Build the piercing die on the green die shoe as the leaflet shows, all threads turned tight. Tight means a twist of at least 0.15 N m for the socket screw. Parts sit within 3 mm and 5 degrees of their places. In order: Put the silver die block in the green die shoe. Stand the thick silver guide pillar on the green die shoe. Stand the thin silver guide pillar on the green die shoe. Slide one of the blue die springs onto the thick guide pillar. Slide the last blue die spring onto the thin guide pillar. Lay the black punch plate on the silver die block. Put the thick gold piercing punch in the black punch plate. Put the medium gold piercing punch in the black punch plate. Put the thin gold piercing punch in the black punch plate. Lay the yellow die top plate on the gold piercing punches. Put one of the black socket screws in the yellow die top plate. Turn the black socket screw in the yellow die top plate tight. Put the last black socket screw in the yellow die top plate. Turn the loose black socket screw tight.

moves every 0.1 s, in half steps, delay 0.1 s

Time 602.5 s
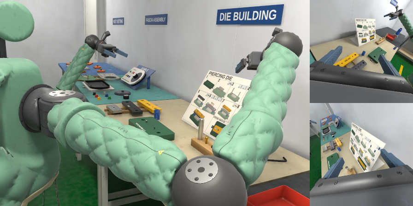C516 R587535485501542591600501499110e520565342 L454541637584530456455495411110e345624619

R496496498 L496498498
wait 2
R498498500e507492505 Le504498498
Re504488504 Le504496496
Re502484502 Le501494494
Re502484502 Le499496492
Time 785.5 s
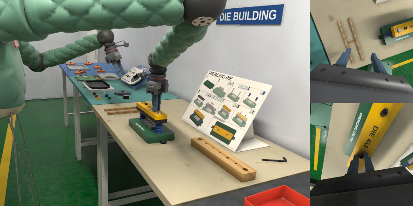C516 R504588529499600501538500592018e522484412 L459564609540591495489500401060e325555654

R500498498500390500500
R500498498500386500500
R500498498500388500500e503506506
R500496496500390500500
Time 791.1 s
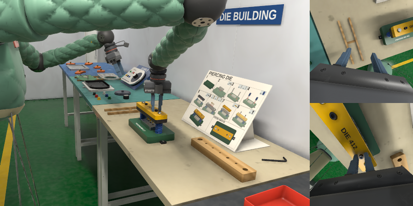C516 R504588529500600501598500520018e522484413 L459564609540591495489500401060e325556654

R500498498500386500500
R500498496502388500500
R498498496502390500500e501506510
R500498496500388500500
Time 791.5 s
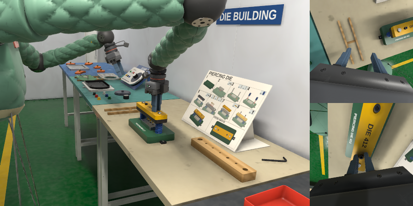C516 R504588529499600501544500590018e522484412 L458564609540591495489500401060e325556654

R500496498500386498500
R498498498500388500500e503508508
R498496498502386500500
R500498498502388500500e501504510
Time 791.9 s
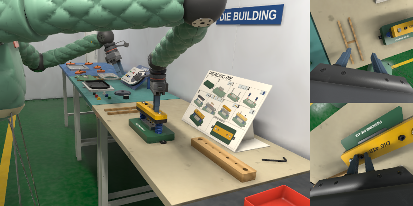C516 R504588529499600500465499594018e522484413 L459564609540591495489500401060e325555654

R500500496500390498500
R500496496500386498500
R498496498500388500500e501504512
R498498498500396500500
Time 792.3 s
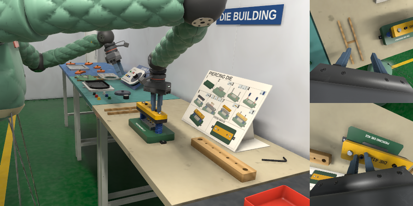C516 R504588529500600500408500539018e522484413 L459564609540591495489500401060e325556654

R498498498500434500500
R498498496500474500500
R500496496
hold
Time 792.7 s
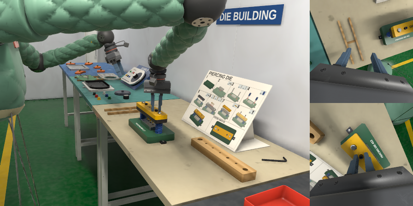C516 R504588529499600500400499501018e522484413 L458564609540591495489500401060e325556654

hold
hold
R498498498500544500482
R500498498500590500500e503506506
R500498496500612500500
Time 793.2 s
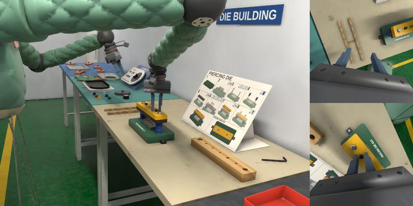C516 R504588529499600500401499512013e522484413 L458564609540591495489500401060e325556654

R500498496500612500500e501506512
R498498496500614500500
R498498496500614500500e501506510
R498498496500612500500
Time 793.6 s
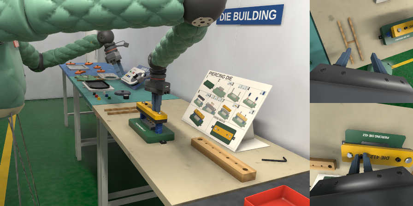C516 R504588529500600500448500586012e522484413 L458564609540591495489500401060e325555654

R498498496500612500500e501504512
R498498496500614502500
R498498498500614502500
R498498496500614502500e501508512
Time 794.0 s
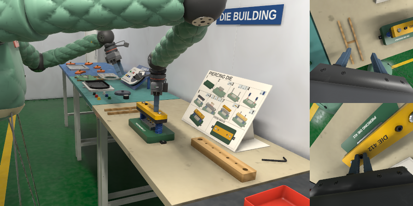C516 R504588529500600501527500596012e522485412 L459564609540591495489500401060e325555654

R498498496500614500500
R498498496500614500500
R498498496500612500500e501508512
R498498496500612502500
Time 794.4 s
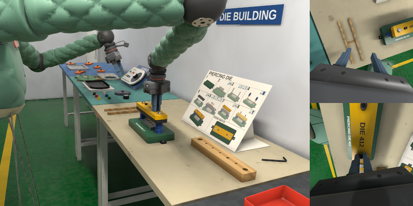C516 R504588529500600501589500546012e522484412 L459564609540591495489500401060e325555654

R498498498500614502500e501508514
R500498496500612502500
R498498498500612502500e501506512
R500498496500614502500
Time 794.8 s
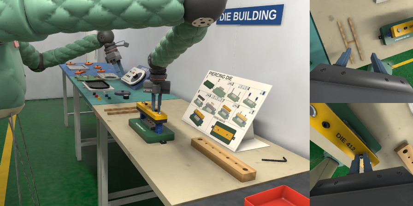C516 R504588529500600501594501467012e522484412 L458564609540591495489500401060e325556654

R498498498498612502500
R500498496498614502500e503510508
R500498498500614500500
R500498498500614500500e501504512
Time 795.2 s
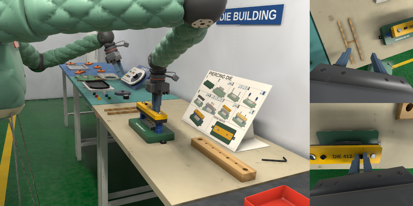C516 R504588529499600500542501409012e522485412 L459564609540591495489500401060e325555654

R500498496500614500500
R500498496500612500500
R500498496500608500500e501508512
R498498496500584500500
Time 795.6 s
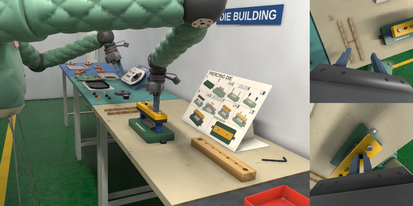C516 R504588529500600501462501408012e522485412 L458564609540591495489500401060e325555654

R498498496500470500500
hold
hold
hold
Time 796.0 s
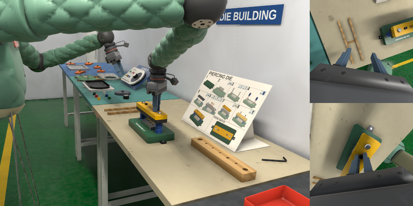C516 R504588529500600501463501407012e522485412 L459564609540591495489500401060e325555654

hold
R498498496500498500510
R498498496500498500509
R498498496500500500500
R500496498
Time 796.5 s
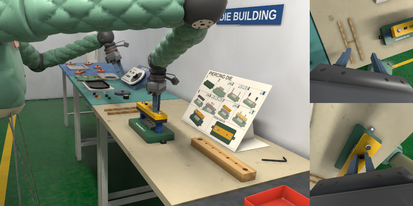C516 R504588529500600501466500406022e522485412 L458564609540591495489500401060e325555654

R500490498
R500472496
R501456488500494498505
R503446470497484492500
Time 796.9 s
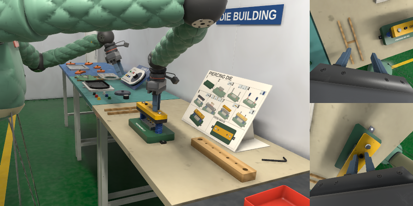C516 R504585528500600500466500406021e522483411 L459564609540591495489500401060e325555654

R505446449497474488511
R506454439496468484500e488462459
R510462435496468482506
R510466437496466482500
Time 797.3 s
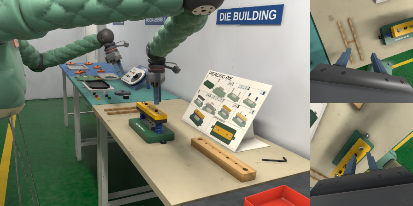C516 R505576520508600499481501402032e520477403 L458564609540591495489500401060e325555654

R510468437498466482506
R510470437500466482500
R508468437500466482506
R508470439500466484500e477490428
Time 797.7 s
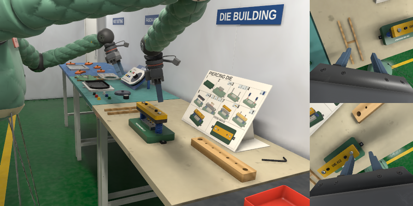C516 R508569506522598503509501400050e515472385 L459564609540591495489500401060e325556654

R508472439502466484505e473492424
R508476441504466483500e468502423
R509478445504468483504
R509486453505472487500
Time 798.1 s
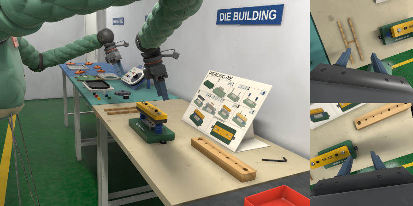C516 R510564495531595510530500405055e510470371 L458564609540591495489500401060e325555654

R511494467503480490500
R510506479503486494500
R507508489502492496500
R502504496
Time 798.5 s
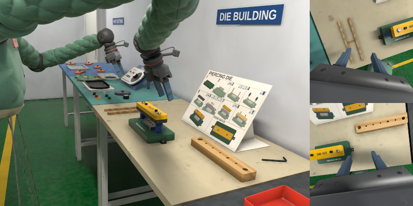C516 R512563488536592518545500411059e504474358 L458564609540591496489500401060e325556654

hold
R498498498
hold
hold
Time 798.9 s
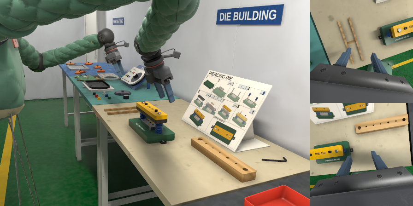C516 R513564488536591519547500412059e504475357 L459564609540591495489500401060e325556654

hold
hold
hold
hold
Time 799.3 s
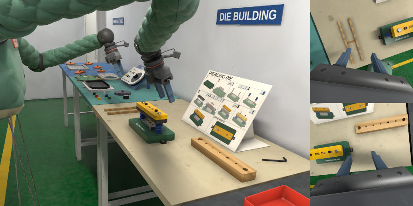C516 R513564487536591519547500412059e504475357 L459564609540591495489500401060e325556654

hold
hold
hold
hold
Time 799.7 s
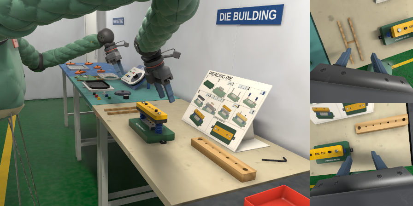C516 R513564488536591519547500412059e504475357 L459564609540591495489500401060e325556654

done
